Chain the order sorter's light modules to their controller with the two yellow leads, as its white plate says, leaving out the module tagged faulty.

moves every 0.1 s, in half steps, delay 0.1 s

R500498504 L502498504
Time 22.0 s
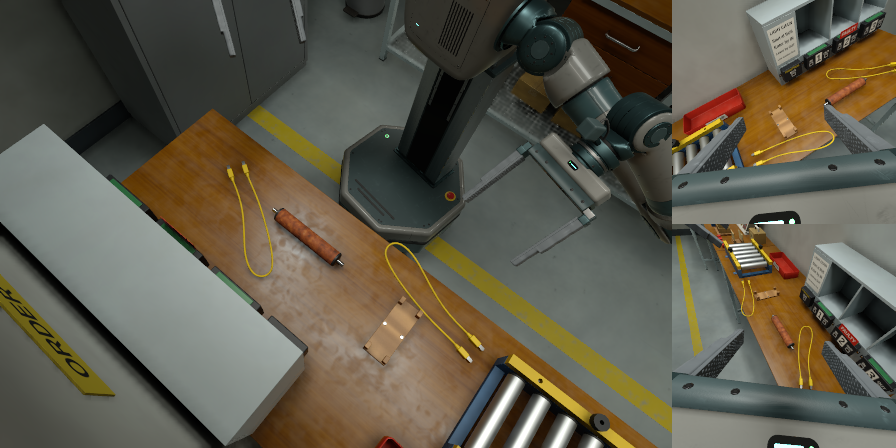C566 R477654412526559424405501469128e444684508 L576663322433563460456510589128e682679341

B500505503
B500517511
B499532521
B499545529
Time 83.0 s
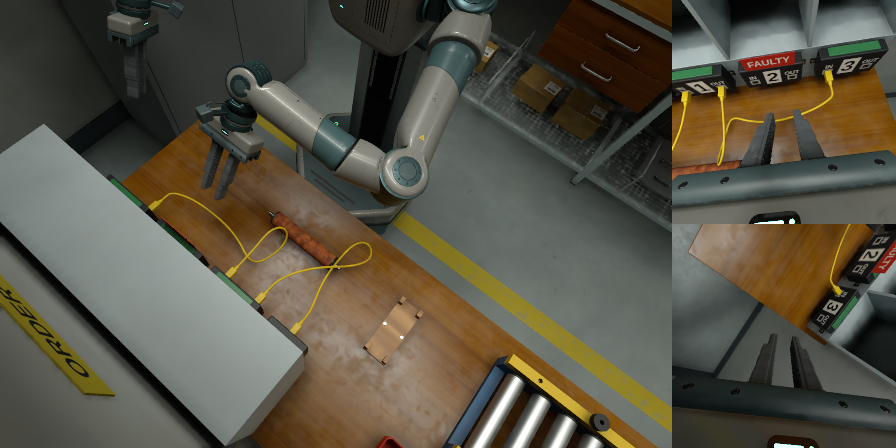C566 R397698418480587454487451414022e386661528 L446711362463581456423499564030e543678357

L635502461
L634508460505500496500
L633512456
L630518453505500496500
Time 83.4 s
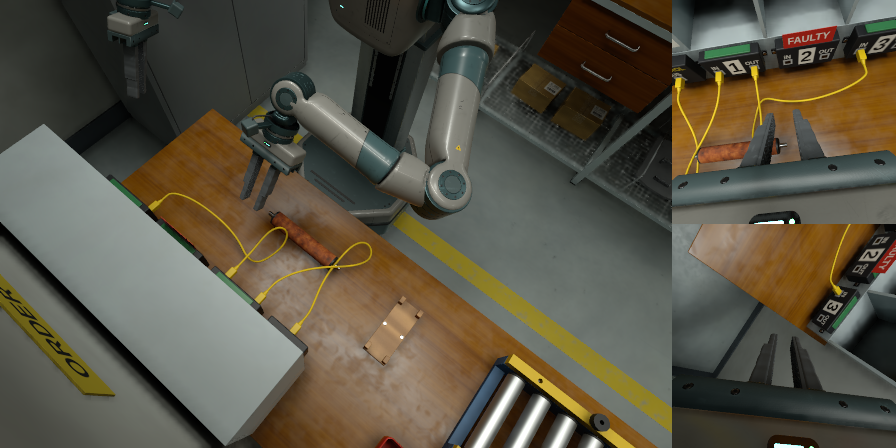C566 R397698418480587454487451414022e386661528 L468711356464583457423500564030e563679351

L626528450e639506492
L614540445502500495500e635508497
L598554442502500495500e620510505
L572560445505500496500
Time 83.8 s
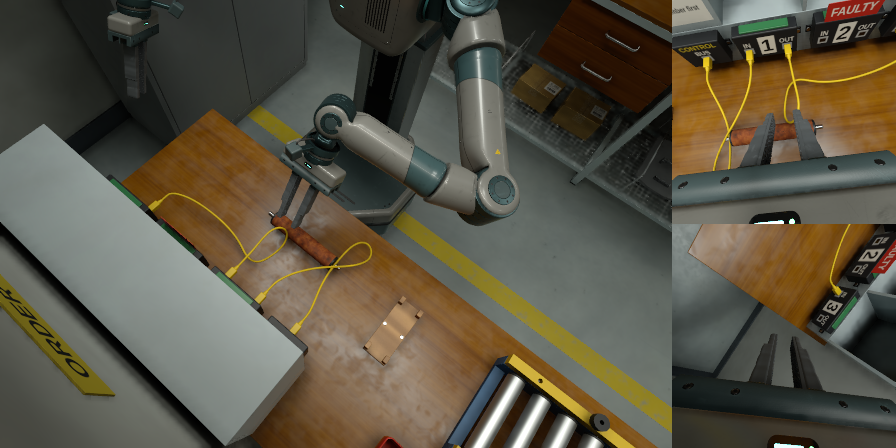C566 R397698418480586454487451414022e386661528 L488716347466584459423500564030e587680349

L541558454
L517544471
L504524486
L501508496499500498500
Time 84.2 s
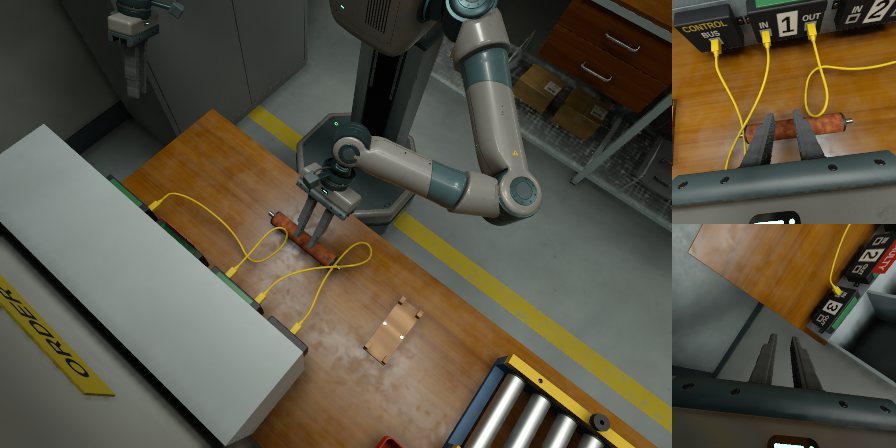C566 R397698418480587454487451414022e386661528 L495725340467586460423499564030e600683350

L500500500
hold
hold
hold
L496516495
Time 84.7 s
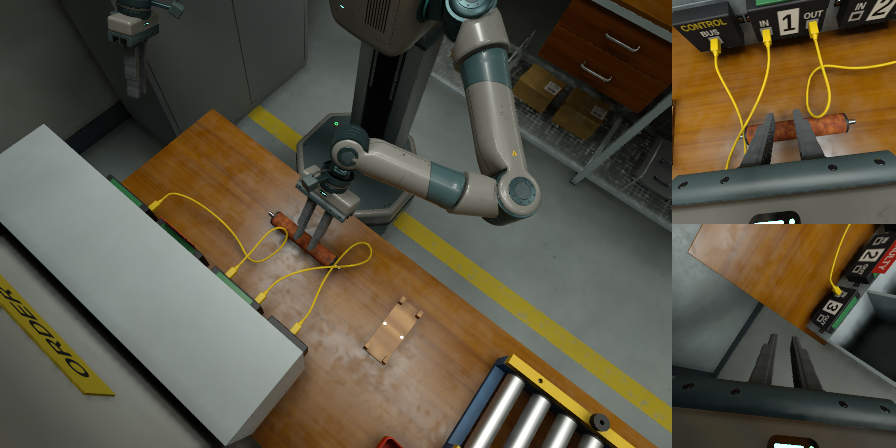C566 R397698418480587454487451414022e386661527 L495726339467586460423500564030e599683350

L489534487
L485550482
L485552480
L488544483
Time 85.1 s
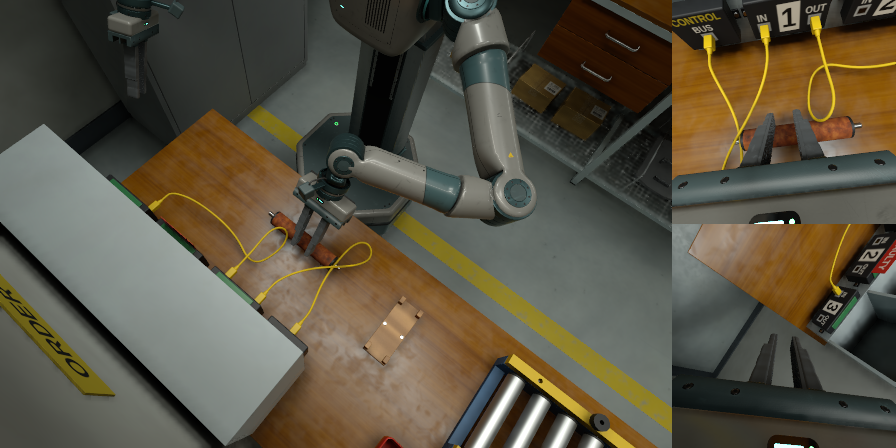C566 R397698418480587454487451414022e386661527 L493732337468586460423500564030e599686351

L493534492
L500518500
L505506507
L510496511
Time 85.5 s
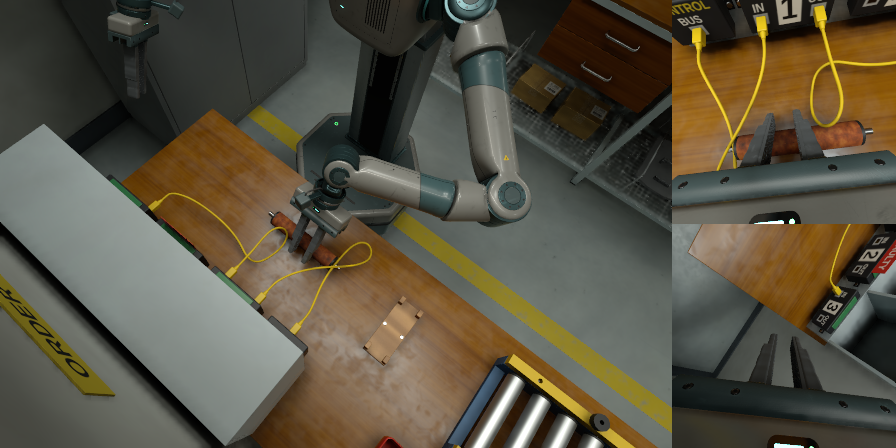C566 R397698418480587454487451414022e386661527 L492737335467586460423500564030e598689351

L513492514
L517490517
L515488518
L514488516
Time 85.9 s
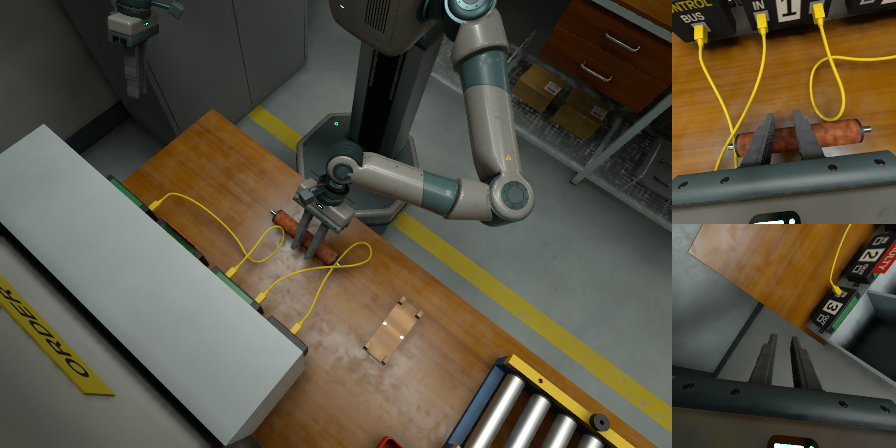C566 R397698418480587454487451414022e386661527 L494736338467586460423500564030e599689352

L512490515
hold
hold
hold
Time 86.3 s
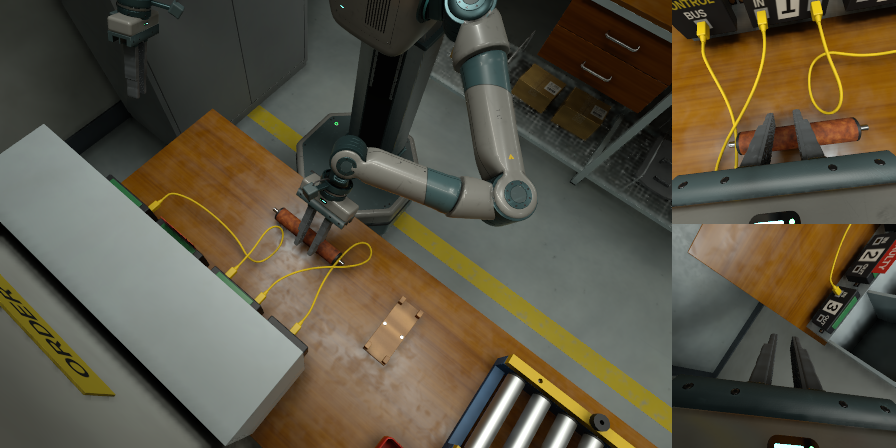C566 R397698418480587454487451414022e386661527 L495735339467586460423500564030e600688352

hold
hold
L504484505500500500520
L507468508
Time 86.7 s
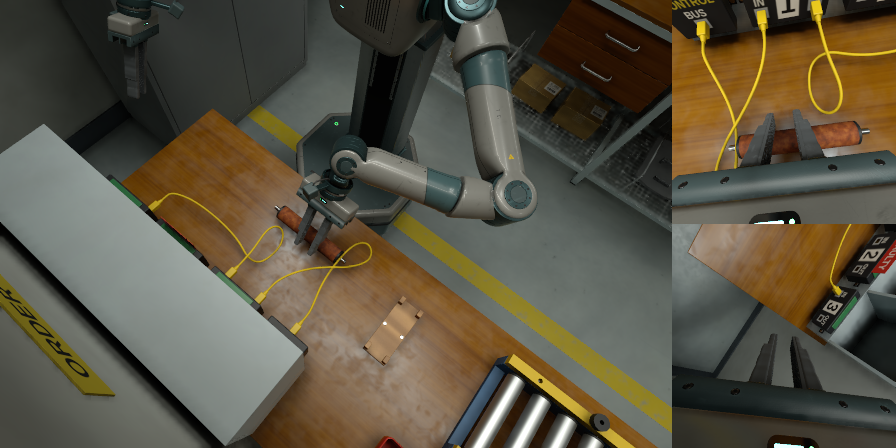C566 R397698418480587454487451414022e386661527 L496735340467586460423500564034e601688352

L514442516
L522420526e503460490
L532404537e505450490
L539396546e509446490
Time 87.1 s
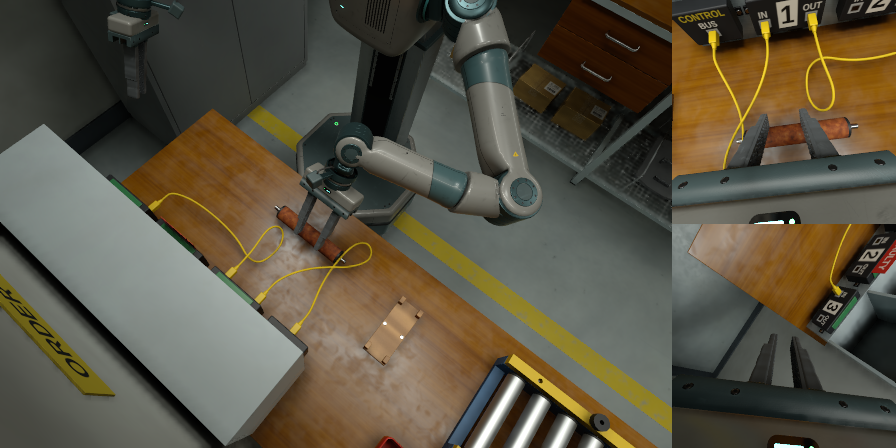C566 R397698418480587454487451414022e386661527 L498725342467586460423500564050e601685351

L543392551e507444491
L544394553
L539408546
L530428536
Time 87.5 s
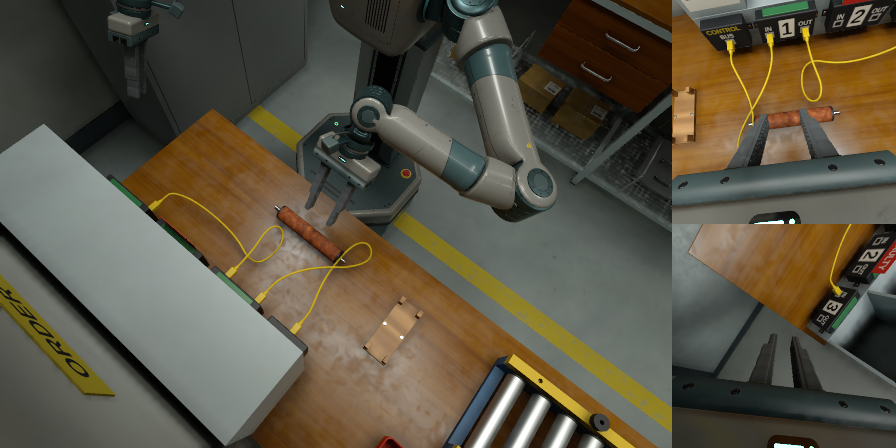C566 R397698418480587454487451414022e386661527 L504708350467586460423500564050e603675349

L518456521
hold
L506492504
hold
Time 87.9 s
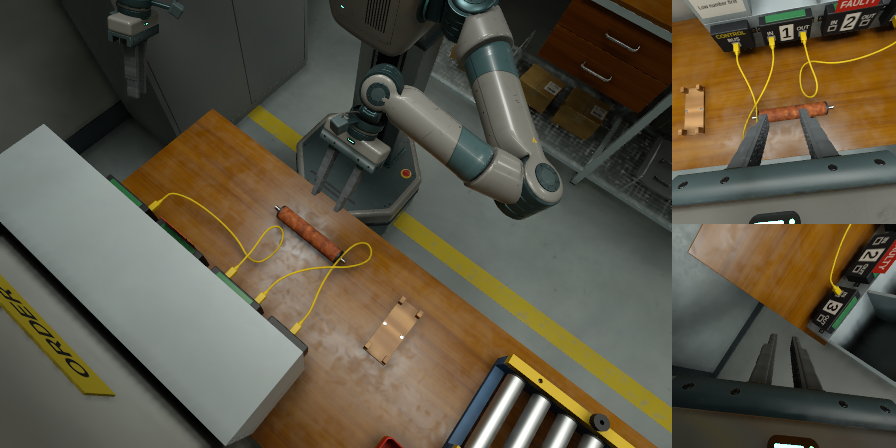C566 R397698418480587454487451414022e386661527 L507701354467586460423500564050e603670349

hold
L501498502
hold
hold
L499498503
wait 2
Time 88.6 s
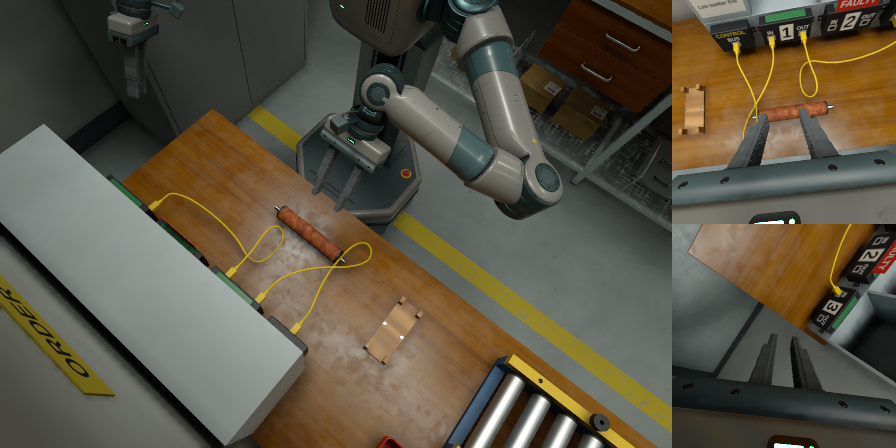C566 R397698418480587454487451414022e386661527 L507701354467586460423500564050e603670349

hold
hold
hold
hold
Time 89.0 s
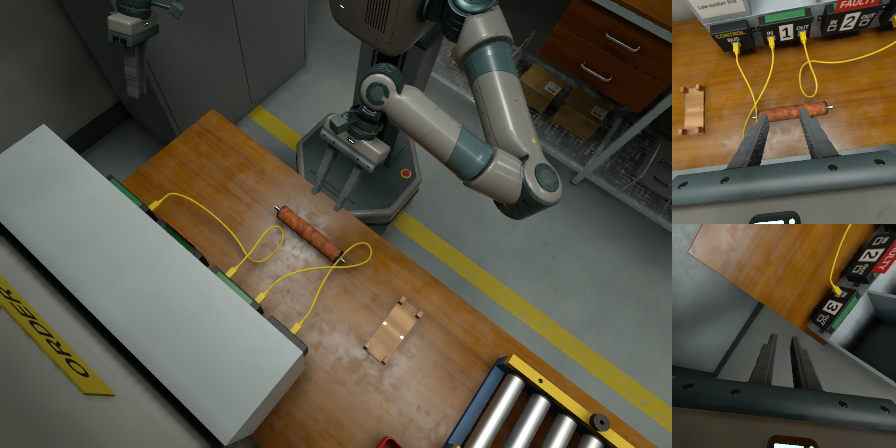C566 R397698418480587454487451414022e386661527 L507701354467586460423500564050e602670349

hold
hold
hold
hold
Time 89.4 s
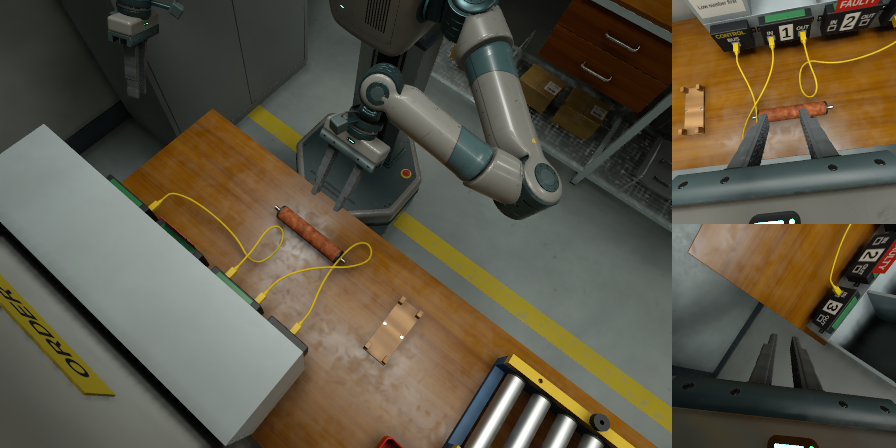C566 R397698418480587454487451414022e386661527 L507701354467586460423500564050e602670349

done
